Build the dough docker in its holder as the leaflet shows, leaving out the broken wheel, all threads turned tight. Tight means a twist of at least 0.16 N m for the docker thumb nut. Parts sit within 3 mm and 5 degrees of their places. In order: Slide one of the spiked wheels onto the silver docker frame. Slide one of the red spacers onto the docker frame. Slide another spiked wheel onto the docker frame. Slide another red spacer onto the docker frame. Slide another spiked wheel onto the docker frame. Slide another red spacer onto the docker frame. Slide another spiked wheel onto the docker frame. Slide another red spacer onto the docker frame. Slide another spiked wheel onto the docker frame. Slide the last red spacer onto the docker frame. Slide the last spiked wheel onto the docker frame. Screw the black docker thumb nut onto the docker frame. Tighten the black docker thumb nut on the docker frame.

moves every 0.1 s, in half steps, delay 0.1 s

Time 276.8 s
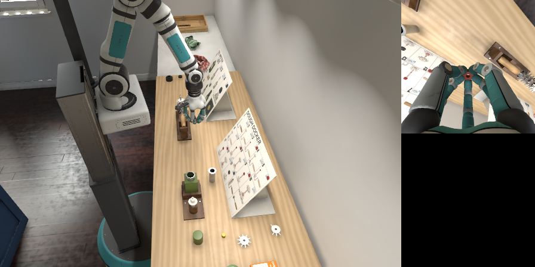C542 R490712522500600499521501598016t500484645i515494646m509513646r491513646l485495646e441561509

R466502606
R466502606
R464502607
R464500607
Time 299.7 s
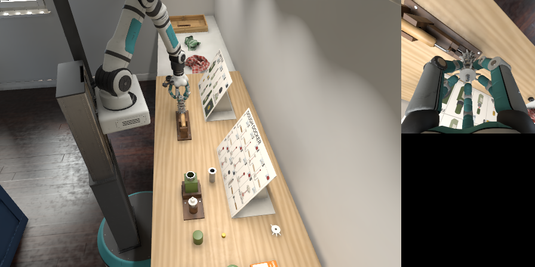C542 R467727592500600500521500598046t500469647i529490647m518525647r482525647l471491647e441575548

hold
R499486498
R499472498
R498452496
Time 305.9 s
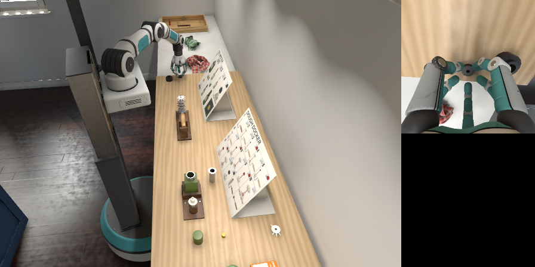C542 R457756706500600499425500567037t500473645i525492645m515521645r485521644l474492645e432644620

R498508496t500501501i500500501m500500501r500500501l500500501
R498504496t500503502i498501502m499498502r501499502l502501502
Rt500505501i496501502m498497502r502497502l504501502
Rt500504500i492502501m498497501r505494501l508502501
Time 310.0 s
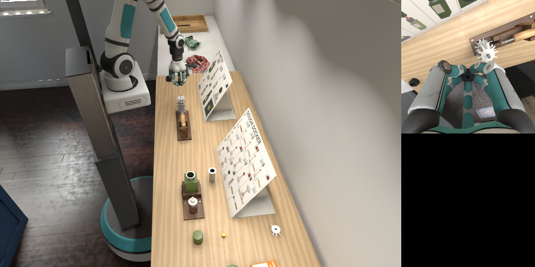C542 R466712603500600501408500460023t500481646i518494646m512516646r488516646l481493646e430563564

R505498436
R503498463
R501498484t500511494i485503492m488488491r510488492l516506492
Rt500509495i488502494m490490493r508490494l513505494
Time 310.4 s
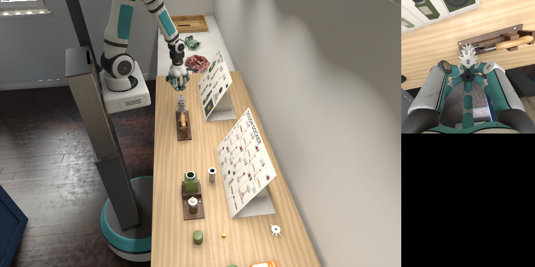C542 R467711592500600501412500453023t500481646i518494646m512515646r489516646l481494646e429561557

hold
Rl513505493
hold
R499500498
hold
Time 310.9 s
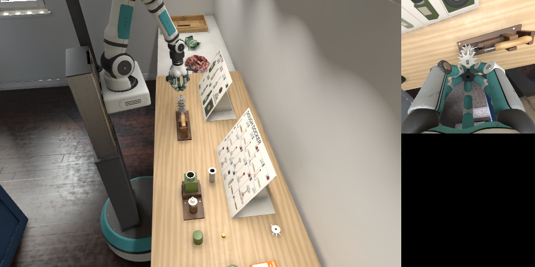C542 R467711591500600500412500453023t500481646i518494646m512516646r488516646l480494646e429561557

R499500498
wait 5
R501500497
R501506497
R503508496
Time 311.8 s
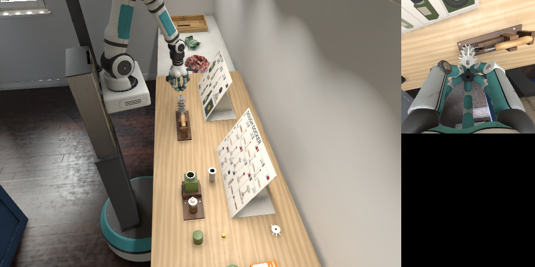C542 R467712592500600500412500453023t500481646i518494646m512516646r488516646l480494646e430561557

R503508496
R502508499
R502510499
R501510497
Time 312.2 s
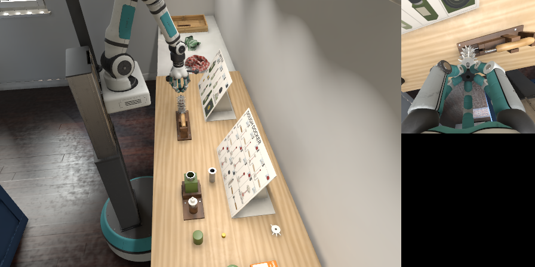C542 R468714592500600500412500453023t500481646i518494646m512516646r488516646l480494646e432562558

R500508496
R501508497i489501495m489490493r508489493l514504492
R499508498
R499508498
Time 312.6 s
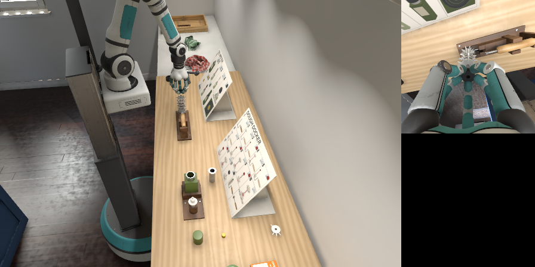C542 R468717592500600500412500453023t500481646i519494646m512516646r488516646l481493646e434563560

R498508496
R498508496
R498508496
R499508498
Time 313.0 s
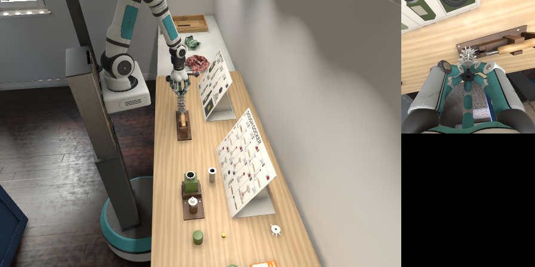C542 R468719591500600500412500453023t500481646i519494646m511516646r488516646l481493646e435564562

R499510498
R499510498
R499508498
R498508496
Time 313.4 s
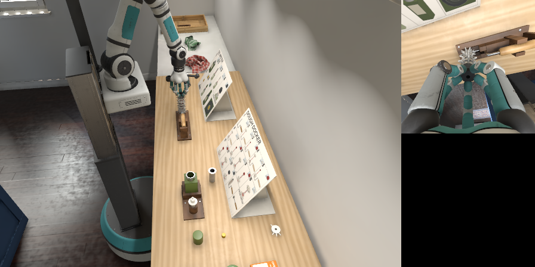C542 R468721592500600500412500453023t500481646i519494646m511516646r488516646l481493646e437565563

R498508496t499510495m489490492r509490493l513506493
R498506496
hold
R498500496t499511494i486502493m488488491r510488492l515506491
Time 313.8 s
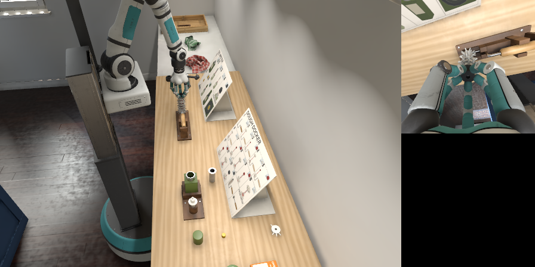C542 R468723592500600500412500453023t500481646i519494646m511516646r488516646l480494646e439566564

Rt499513493i484502492m487486490r511486491l517506490
Rt499513493i483503491m487486489r511486490l518507490
R498500496500524500500t499514492m486485488r512485489l519507489
R498500496500566500500t499514492
R498500496500594500500t499514492
R498500496500604500500
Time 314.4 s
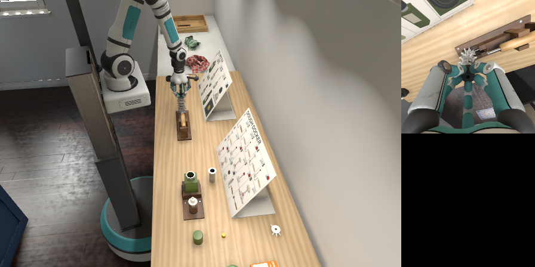C542 R468723592500600500403500474023t500481645i518494646m512515646r489516646l481494646e439566564

R498500496500606500500
R498500496500606500500
R498500496500606500500
R498500496500606500500
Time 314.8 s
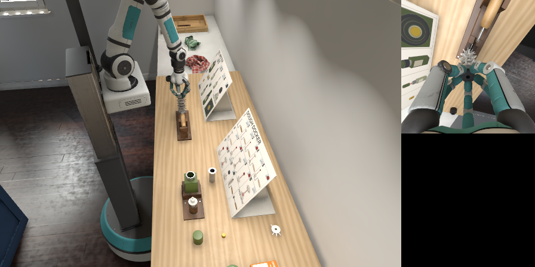C542 R468723592500600500413500550023t500481645i518494646m512516646r489516646l481494646e438566564

R498500496500606500500
R498500496500606500500
R498500496500606500500
R498500496500606500500
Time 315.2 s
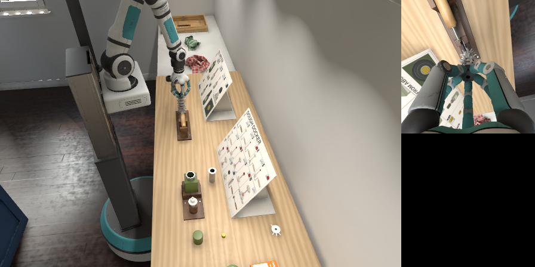C542 R468723592500600500474500597023t500481645i518494646m512516646r489516646l481494646e438566565

R498500496500606500500
R498500496500606500500
R498500496500604500500t499514492m485486488r511484489l519505489
R500500496500604500500
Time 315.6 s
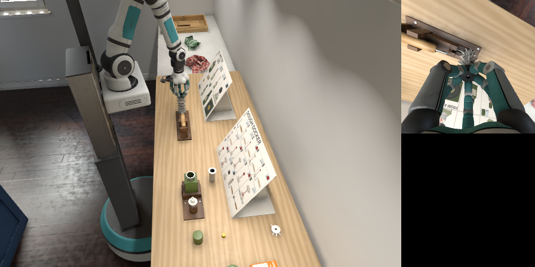C542 R468723592500600500551500586023t500481645i518494646m512515646r489516646l481494646e438566565

R500500496500606500500
R498500496500606500500
R498498496500604500500
R498498496502604499500
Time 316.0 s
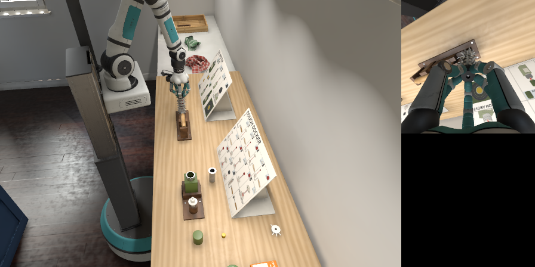C542 R468723592500600499597500524023t500481645i518494646m512516646r489516646l481493646e438566565

R498500496502606499500
R497498495500606500500
R498498496501604502500
R498500496500604500500
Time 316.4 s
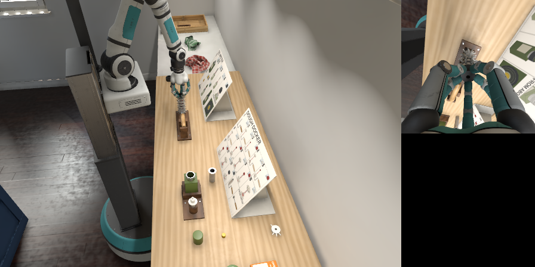C542 R468723592500600500585500448022t500481645i518494646m512515646r489516646l481493646e438566565

R500500496500606500500
R498498496500604500500t499509495i490502495m490491493r507491494l512504494
R497498495500604500500t500502499i498500499m498498499r501498499l502501499
R498498496500604500500t500499500i501500500m500501500r500501500l499500500
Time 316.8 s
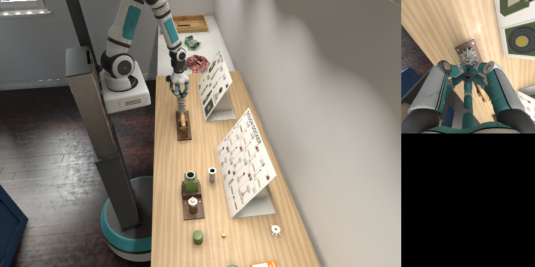C542 R468723592500600500523500403023t500481645i518494646m512515646r489516646l481493646e438566565

R498500496500606500500m500501500r500501500
R498500496500596500500m500501500r500501500
R498500496500556500500t500500499i501500500r499501500l500500499
R498498496500518500500t500497500i504499500m502504500r497503500l497499500
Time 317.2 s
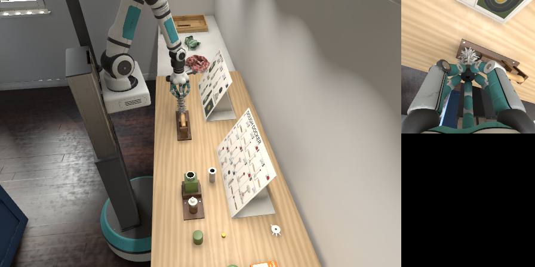C542 R467723592500600500450500414026t500479646i520493646m513517646r488517646l479493646e438566565

Rt500492500i508498500m504507500r496505500l493497500
Rt500491500m504507500r496505500l492497500
Rt500495500m503504500l496499500
R499500498500490500500t500499501r498502501
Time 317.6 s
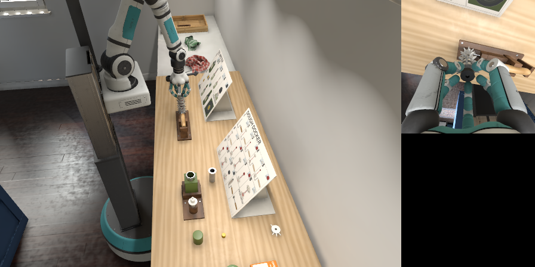C542 R467723591500600500443500418039t500472646i526491646m516522646r485521646l474491646e438566565

R499500498500452500500
R499498498500414500500
R499498498502398499500
R499498498502396499500l500500501
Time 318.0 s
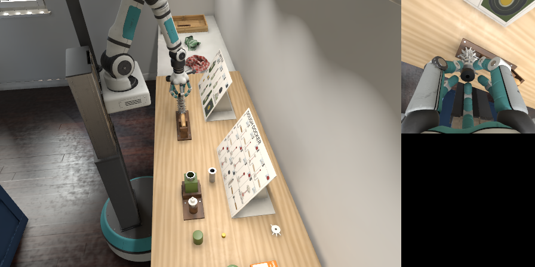C542 R467723591500600500474499404043t500471647i528491646m517524646r483523647l472491646e438566565

R498498496500396500500
R499498498500396500500
R501498497500396500500
R501498497500396500500
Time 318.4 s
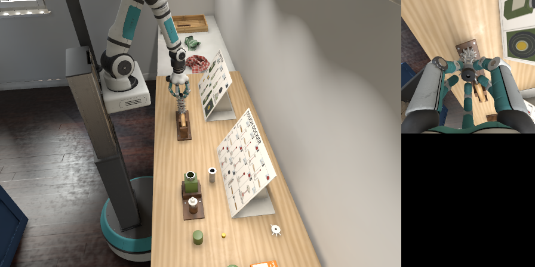C542 R467723592500600500550500413043t500471647i528491646m517524646r483524647l472491647e438566565

R498498496500396500500
R498500496500396500500
R499500498500394500500
R499498498500394500500
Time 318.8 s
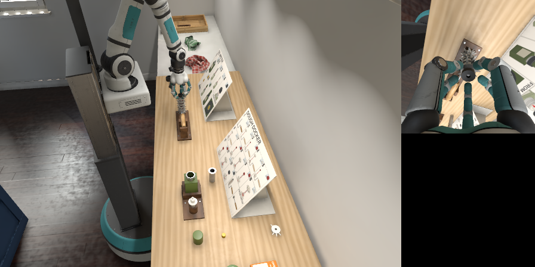C542 R467723591500600499597500474043t500471647i528491646m517524646r483524647l472491647e438566565

R499498498500396500500
R498498496500396500500
R498498496500396500500
R499498498500396500500
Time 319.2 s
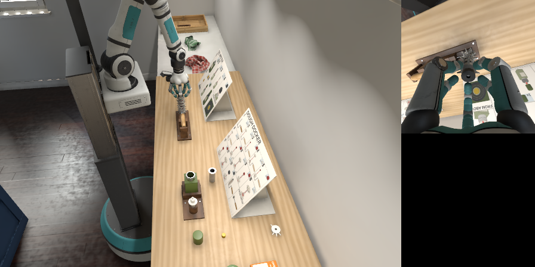C542 R467723591500600499586500550043t500471647i528491646m517524646r483524647l472491647e438566565

R499498498500396500500
R499498498500396500500
R498498496500394500500
R498500496500394500500
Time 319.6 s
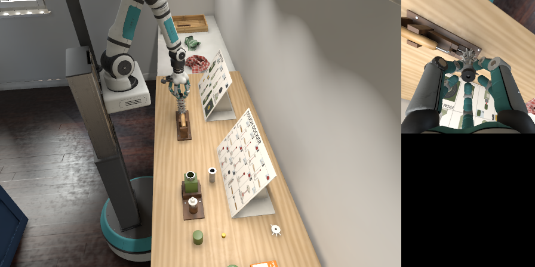C542 R467723592500600500525500597043t500471647i528491646m517524646r483524647l472491647e438566565

R499500498500396500500
R499498498500396500500
R499498498500396500500
R498498496500396500500
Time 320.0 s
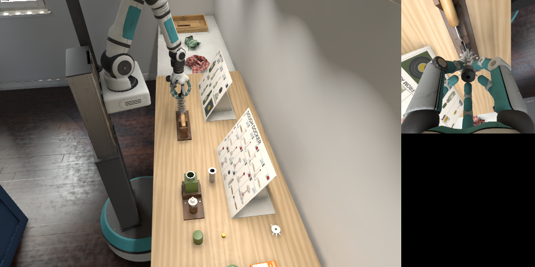C542 R467723592500600500449500586043t500471647i528491646m517524646r483524647l472491647e438566565

R498498496500396500500t500502500i499500501r501499500l502501500
R498498496502396499500t500502499i498501500m499499500r502498499l503501499
R499498498502396499500t500501500i499500500m500500501r501499500l501501500
R499498498500394500500t500504500i497501500m498498501r502497500l504501500
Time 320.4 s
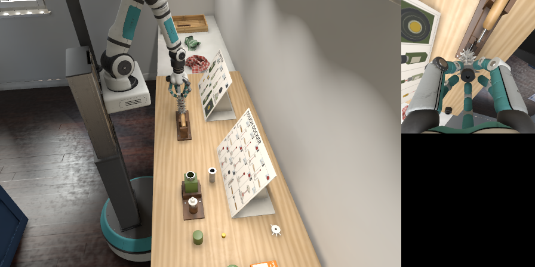C542 R467723591500600500403500524041t500472647i528491647m517523646r483523647l473491647e438566565

R499498498500396500500t500507500i494502500m496495500r504495500l506502500
R498500496500426500500t500505500i491503500m494492500r503496500
Rt500505500i495502500m496495500r503496500l505502500
R499498498500494500500t500505500i494502500m497495500r503496500l505502500
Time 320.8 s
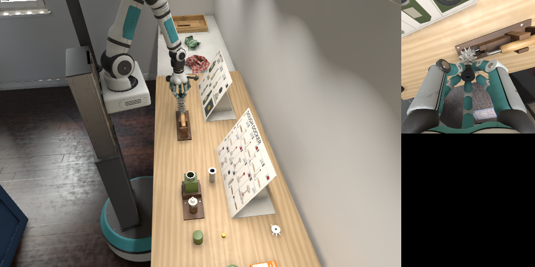C542 R467723592500600500410500456030t500478647i522493647m514519647r486519647l478493647e438566565

Rt500502499i497501498m498498498r502498498l503501498
Rt500505497i490503495m494492495r506492495l509503495
R498500496500532500500t500508495i486504492m492489492r508489492l512503492
R498498496500574500500l513503493
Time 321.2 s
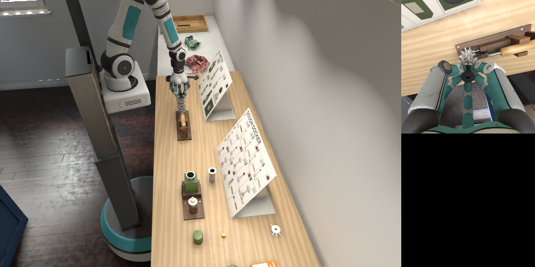C542 R467723592500600500411500454025t500480646i520494647m512516646r488518646l480494647e438566565

R498496496502598499500t500509495i486505492m492490493r508488493l514503493
R499496498502604499500t500510495i484506491m490488492r509487492l516504492
R499498498500606500500t500512493i481507488m488486490r511485490l519504490
R499498498500606500500t500513493i480508488m488485489r511484489l519504489
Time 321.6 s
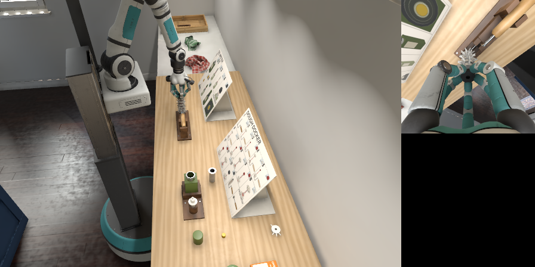C542 R467723591500600501401500517023t500481646i519493646m512515646r488516646l481495646e438566565

R499498498500604500500
R498498496500604500500
R498498496500604500500
R498498496500604500500
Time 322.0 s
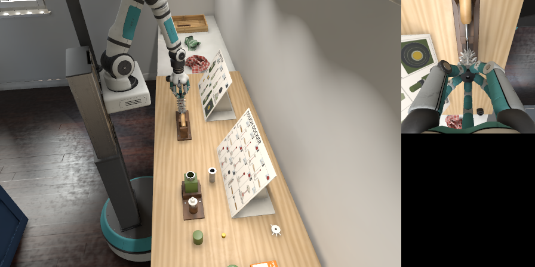C542 R467723592501600500443500582023t500481646i518493646m512515646r488516646l481495646e438566565

R499498498501606502500
R499498498501606502500
R501496497500604500500
R498496496500604500500
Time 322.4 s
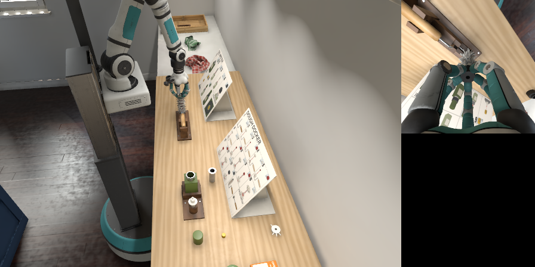C542 R467723592500600500518500598023t500481646i518493646m511515646r488516645l481495646e439566565

R498498496500604500500m488486490l520503489
R498498496500604500500
R498498496500606500500
R498498496500606500500
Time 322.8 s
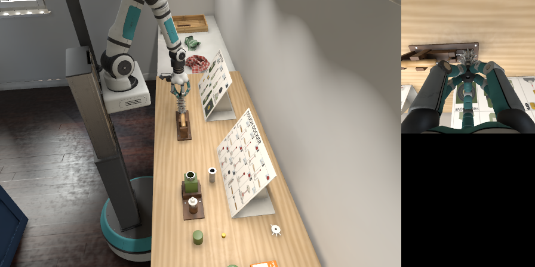C542 R467723592500600500582500557023t500481646i518494646m511515646r488516645l481494646e439566565

R498498496500604500500
R498498496500604500500
R498498496500604500500
R498498496500604500500
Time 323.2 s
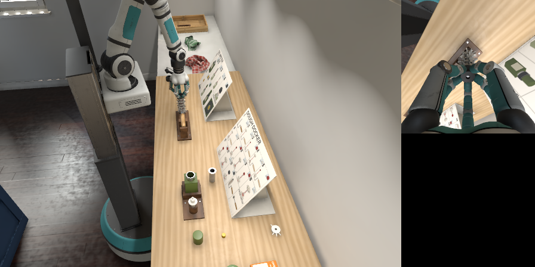C542 R467723592500600500598500482023t500481646i518494646m511515646r488516645l481494646e439566565

R498498496500606500500
R498498496500606500500i481509488r512485490l520503489
R498498496500604500500
R499498498500604500500t500507497i490505495m494493496r506492496l510501495
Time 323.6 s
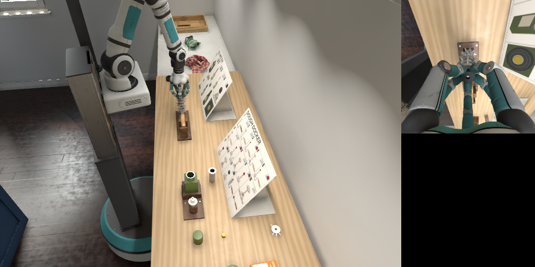C542 R467723592500600500556500417023t500481646i519494646m511515646r488516646l481494646e439566565

R499498498500604500500t500499500i500499500m500499500r500499500l500501500
R498498496500604500500m501500500r500500499l499500500
R498498496500604500500i501500500m500501500
R499498498502588499500t500500499i500501499m500501499r500501499l500499499
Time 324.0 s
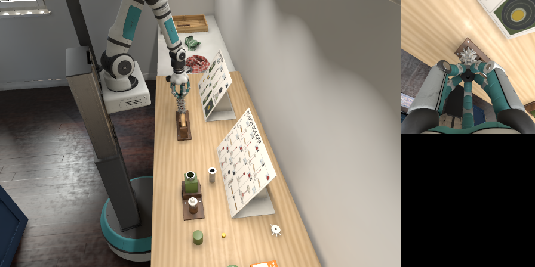C542 R467723591499600500481500402026t500479646i520492647m513516646r487517646l479494647e439567565

R499498498502548499500t500499499i501501499m500501499r499501500l500499499
R498498496500516500500t500495499i505499499m502505499r497504500l496498499
Rt500492500i508498500m505508500r496506501l493497500
R499498498t500494501m504507501
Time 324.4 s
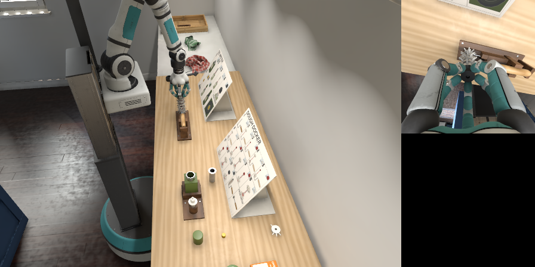C542 R467723591500600500443500418029t500477645i522493646m513517645r486518646l478493646e439566565

Ri504499501m503504501l496498501
R501498497500486500500
R501498497500446500500
R498498496500412500500
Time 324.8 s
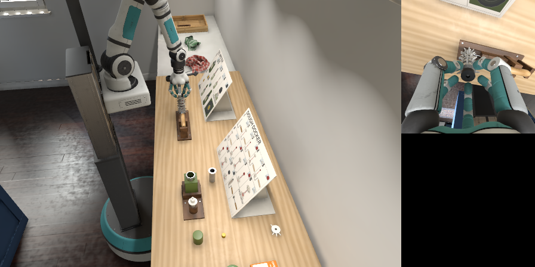C542 R467723592500600500446500416042t500471646i528491647m517524646r483523646l472491646e439566565

R496498497500398500500
R498498496502396499500
R499498498502396499500
R499498498500396500500
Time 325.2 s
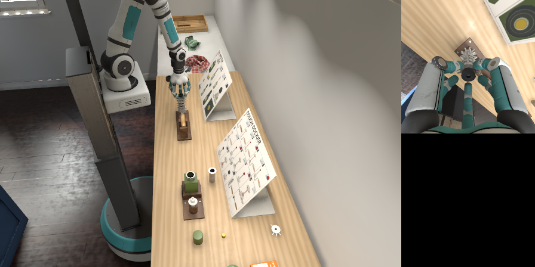C542 R467723591500600500515500401042t500471646i528491647m517524646r483523646l472491646e439566565

R499498498500394500500
R499500498500394500500
R498500496500396500500
R498498496500396500500
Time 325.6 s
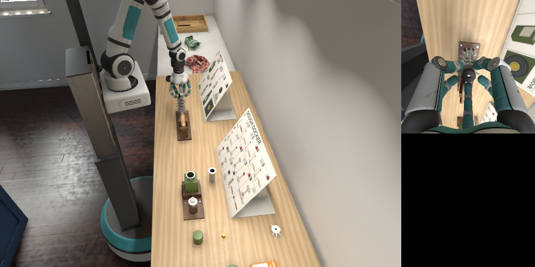C542 R467723592500600500581500442042t500471646i528491647m517524646r483523646l472491646e439566565

R498498496500396500500
R499498498500396500500
R499498498500396500500
R501498497500396500500
